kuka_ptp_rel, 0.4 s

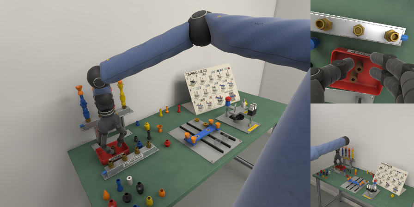R joints 98 -4 -113 77 -69 12 63, 777 222 938, 1 0 -100, -33 94 0, 29, tips 0 -27 177, 15 24 178, -15 25 178. Torso joints 772. Base. Camera 41 272 1495, 84 -32 -44, -39 -92 -7

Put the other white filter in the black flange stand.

PTP_REL {A1 2.04, A2 1.17, A3 -0.43, A4 6.82, A5 1.52, A6 -0.62, A7 -10.36}
GRIP(27.9)
